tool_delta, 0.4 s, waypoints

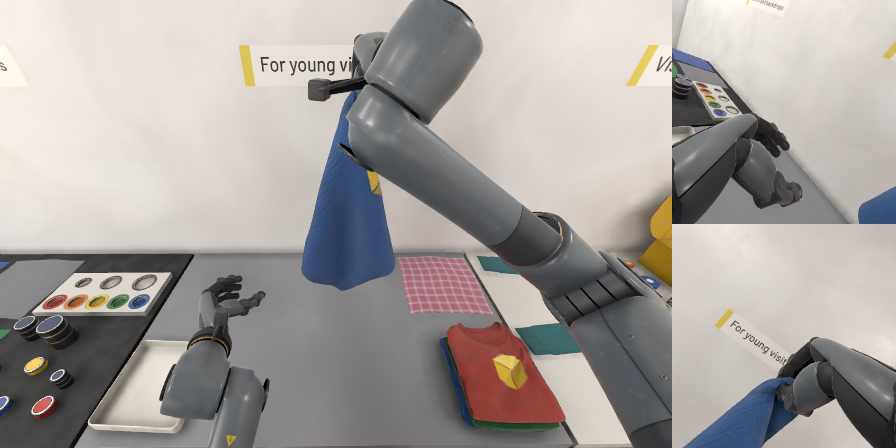R 42 83 473, -6 71 70, -3 -70 71, 0, tips 17 44 121, 24 57 124, 6 56 124, -13 52 121. L -190 446 390, 47 35 81, 87 0 -50, 49, tips 17 -14 124, 26 -79 125, 6 -80 125, -16 -80 121. Base. Head 0 35. Camera 1466, 0 57 82, 100 0 0

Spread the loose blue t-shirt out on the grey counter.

R501500501500500499501t504525487i498481492m500492497r500500500 L501500500500500500499t500500500i500501500m500501500r500501500 B500500500 E500500
